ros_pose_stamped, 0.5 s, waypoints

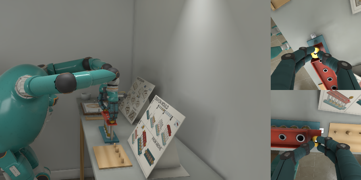R 491 -303 962, 0 -1 -100, 17 -99 1, 4, tips 0 -11 145, 12 9 147, -12 10 147. L 482 -77 961, -1 0 -100, 91 -41 0, 7, tips 0 11 145, 12 -10 146, -12 -16 148. Camera 304 -1698 1392, 21 96 -19, 98 -21 4
right_pose: {position: {x: 0.4909, y: -0.3026, z: 0.9624}, orientation: {x: 0.996, y: 0.084, z: 0.002, w: 0.003}}
right_gripper: {position: 0.0037}
right_thumb: {thumb_x: 0.0000, thumb_y: -0.0112, thumb_z: 0.1452}
right_index: {index_x: 0.0115, index_y: 0.0095, index_z: 0.1466}
right_middle: {middle_x: -0.0115, middle_y: 0.0097, middle_z: 0.1467}
left_pose: {position: {x: 0.4820, y: -0.0769, z: 0.9611}, orientation: {x: -0.839, y: -0.544, z: 0.003, w: 0.001}}
left_gripper: {position: 0.0073}
left_thumb: {thumb_x: 0.0000, thumb_y: 0.0113, thumb_z: 0.1452}
left_index: {index_x: 0.0115, index_y: -0.0101, index_z: 0.1463}
left_middle: {middle_x: -0.0115, middle_y: -0.0162, middle_z: 0.1485}

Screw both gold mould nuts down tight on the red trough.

right_pose: {position: {x: 0.4914, y: -0.3038, z: 0.9621}, orientation: {x: 0.793, y: 0.610, z: 0.002, w: 0.003}}
right_gripper: {position: 0.0042}
right_thumb: {thumb_x: 0.0000, thumb_y: -0.0115, thumb_z: 0.1453}
right_index: {index_x: 0.0115, index_y: 0.0098, index_z: 0.1467}
right_middle: {middle_x: -0.0115, middle_y: 0.0099, middle_z: 0.1471}
left_pose: {position: {x: 0.4838, y: -0.0784, z: 0.9612}, orientation: {x: -0.407, y: -0.913, z: 0.005, w: 0.001}}
left_gripper: {position: 0.0000}
left_thumb: {thumb_x: 0.0000, thumb_y: 0.0109, thumb_z: 0.1459}
left_index: {index_x: 0.0115, index_y: -0.0097, index_z: 0.1466}
left_middle: {middle_x: -0.0115, middle_y: 0.0004, middle_z: 0.1418}
